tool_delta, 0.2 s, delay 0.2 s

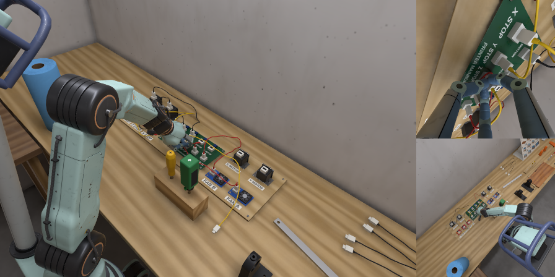R -62 778 788, 37 86 36, 58 -52 63, 3, tips 0 -1 143, 13 6 144, -12 5 145. Base. Camera 1679, 3 69 73, 100 -4 0

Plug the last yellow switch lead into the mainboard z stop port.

R500502497500500500499t500510494i480490489m521491487 B500500500
